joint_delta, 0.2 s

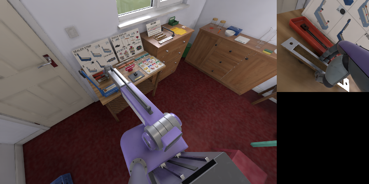R joints -9 79 230 5 -42 -8, 844 154 24, 0 0 -100, 97 25 0, 31, tips 16 26 121, 23 72 123, 6 72 122, -9 31 75, -18 31 67. Torso joints 664. Base. Camera 20 142 831, 49 -23 -84, -43 -90 0

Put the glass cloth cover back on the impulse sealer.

R500500500500500500485t502527490i499485497m499485495r500499496l502500496 B500500500
